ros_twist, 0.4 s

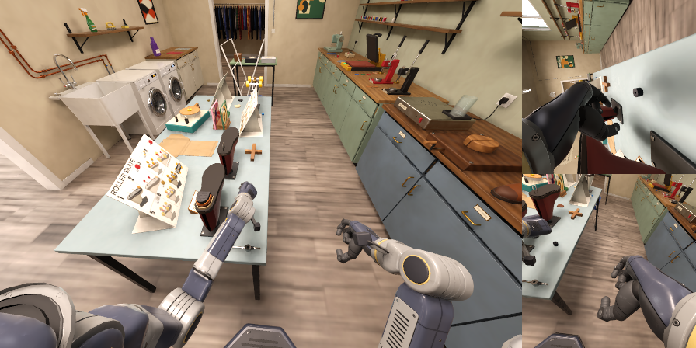R 365 -196 238, 8 40 -91, 98 -21 0, 26, tips 17 18 107, 16 75 107, 6 44 74, -10 41 66, -21 39 59. L 625 141 113, 48 59 -65, -79 61 -3, 23, tips 15 -21 124, 16 -73 125, 6 -44 74, -10 -41 66, -21 -39 60. Base. Camera 115 6 737, 72 6 -69, 8 -100 0

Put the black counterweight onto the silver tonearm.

right_twist: {linear: {x: 0.000, y: 0.000, z: 0.000}, angular: {x: 0.00, y: 0.00, z: 0.00}}
right_gripper: {position: 0.027}
right_thumb: {thumb_x: 0.000, thumb_y: 0.000, thumb_z: 0.000}
right_index: {index_x: 0.000, index_y: 0.000, index_z: 0.000}
right_middle: {middle_x: 0.000, middle_y: 0.000, middle_z: 0.000}
right_ring: {ring_x: 0.000, ring_y: 0.000, ring_z: 0.000}
right_little: {little_x: 0.000, little_y: 0.000, little_z: 0.000}
left_twist: {linear: {x: 0.080, y: -0.028, z: -0.124}, angular: {x: 0.17, y: -0.06, z: -0.10}}
left_gripper: {position: 0.022}
left_thumb: {thumb_x: 0.000, thumb_y: 0.000, thumb_z: 0.000}
left_index: {index_x: 0.000, index_y: 0.000, index_z: 0.000}
left_middle: {middle_x: 0.000, middle_y: 0.000, middle_z: 0.000}
left_ring: {ring_x: 0.000, ring_y: 0.000, ring_z: 0.000}
left_little: {little_x: 0.000, little_y: 0.000, little_z: 0.000}
cmd_vel: {linear: {x: 0.000, y: 0.000}, angular: {z: 0.000}}
